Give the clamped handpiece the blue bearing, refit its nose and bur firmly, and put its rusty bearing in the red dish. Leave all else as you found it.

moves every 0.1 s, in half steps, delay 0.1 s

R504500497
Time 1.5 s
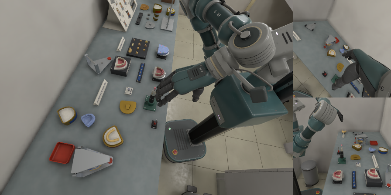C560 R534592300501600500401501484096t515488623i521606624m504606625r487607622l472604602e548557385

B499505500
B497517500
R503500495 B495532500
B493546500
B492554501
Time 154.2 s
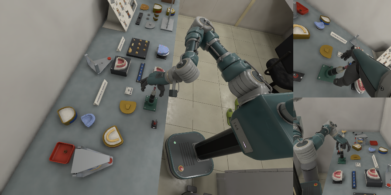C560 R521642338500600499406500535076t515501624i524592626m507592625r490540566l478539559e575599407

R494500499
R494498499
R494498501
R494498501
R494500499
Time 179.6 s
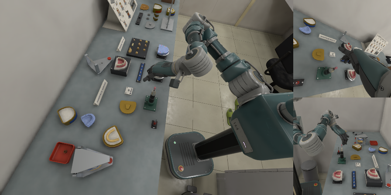C560 R524624338499600500418500557000t557589585i516575629m505561611r486567613l467574603e567592401

Rt468457495i500487498l508483465
Rt470458492i499493498l503498486
Rt472458491m500501496l501500494
R502502498t474460491i499494499m500501496
R502506498t473458490i498496499l500500497
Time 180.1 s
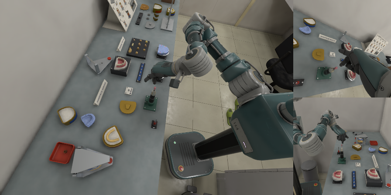C560 R524624338499600500418500557000t550587592i515559627m506544577r490540567l478539561e567592401

R502510498500502500500t487457484i497497499m500499498l500500499e504498501
R502510498i499494498
R502510498500502500500
R502512498t498495499i499495498
R502512498t498496499
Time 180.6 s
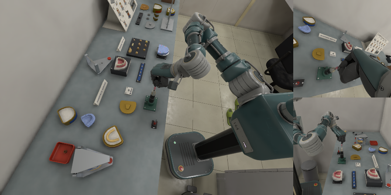C560 R523627338500600500419500558000t527547581i517550625m506543574r490540567l478539560e567592401

R504510499t497498499i499498499
R504512499i499499500
R504516497t497500500
R504520497i499500500
R504524497502500498500i499502501
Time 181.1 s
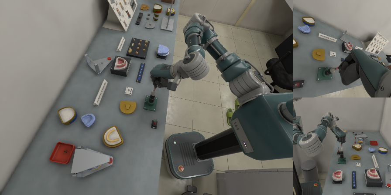C560 R523628338498600499419499559000t523544580i517546624m506543574r490540567l478539560e567593402

R506528497t499500500i500502501
R507532497
R500500498500500500500
Ri499505502
hold
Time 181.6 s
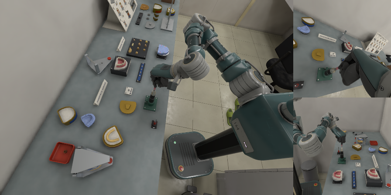C560 R522628338497600499420498559000t521544580i518547624m506543574r490540567l478539560e567593402

Ri500501500
Ri500501500
hold
R504496497
R502488498i499503501
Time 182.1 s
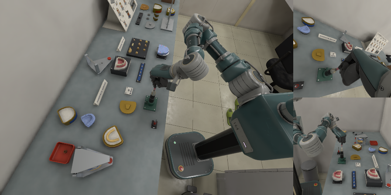C560 R522628338497600500419498559000t521544580i518546624m506543574r490540567l478539560e567593402

R502476500500496500500
R503458504500488500500i500502501
R506444509500478500500
R514438520500474500500
R524440528500472500500
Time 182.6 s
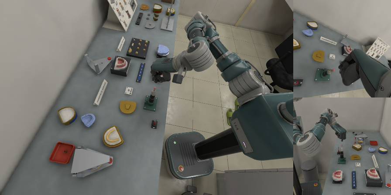C560 R523619340498600499413498550000t521544580i518548625m506543574r490540567l478539560e570592403

R525452526500476500500
R520466519500482502500
R512478512500490500500
R509486506500494500500
R507492503
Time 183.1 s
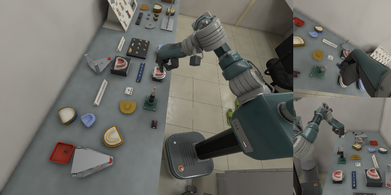C560 R527609346498600499406498535000t521544580i518548625m506543574r490540567l478539560e579593409

R504494501
R504496499500500500500
hold
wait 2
Rt499501503i499504501m500500501
Rt498498520i498519504m500501513r500499506l500499501
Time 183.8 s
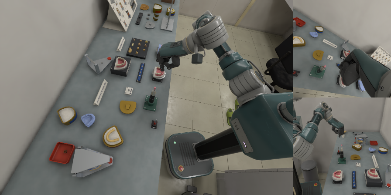C560 R528608346498600499406498534000t521544580i518548625m506543574r490540567l478539560e580593409

Rt496479539i500537504m499513534r500503528l501497516
Rt495455538i502546499m498542546r498532551l499513540
Rt496451522i505538496m499554535r496560546l494547545
Rt498465505i502522495m499546515r497555524l492565524
Rt499483498i502511497m500525502r501536503l497547502
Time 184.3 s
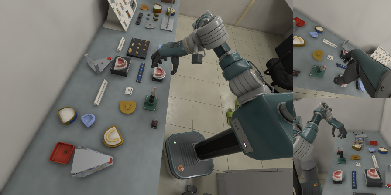C560 R528608346498600499406498534081t515498625i519599626m504589626r486583623l474567608e580593409

Rm500511499r501516498l500522494
Rt500497499l501508496
Rl500503498
Rl500502499
hold
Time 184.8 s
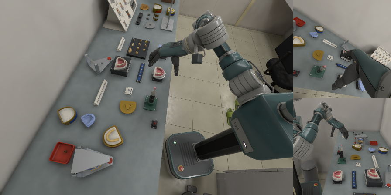C560 R528608346498600499406498534096t515488623i520605624m504606625r487607622l472603603e580593409

hold
hold
hold
hold
hold
